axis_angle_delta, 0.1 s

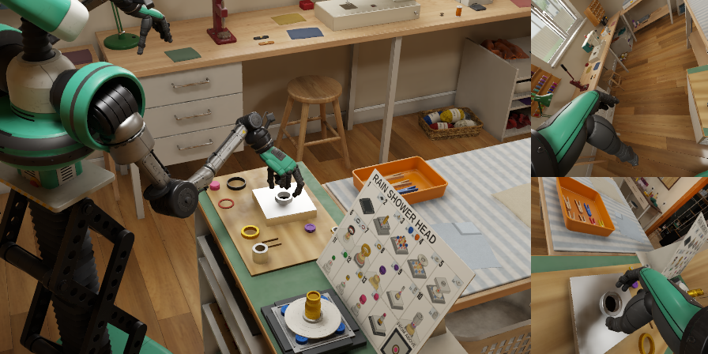R 468 -378 76, -1 0 -100, 19 -98 0, 60, tips 15 9 124, 24 84 125, 6 85 125, -10 40 66, -21 39 60. L 453 88 404, 0 0 -100, -100 0 0, 96, tips 15 12 123, 21 -106 124, 4 -106 125, -13 -107 122, -28 -104 102. Base. Camera -844 -1313 1189, 66 50 -56, 61 -80 0

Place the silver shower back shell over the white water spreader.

right position: 0.0 -0.1 -0.6; gripper: 6.0; thumb: 0.0 0.0 0.0; index: 0.0 0.0 0.0; middle: 0.0 0.0 0.0; ring: 0.0 0.0 0.0; little: 0.1 0.0 0.0
left position: 0.0 0.0 0.0
base: 0.0 0.0 0.0
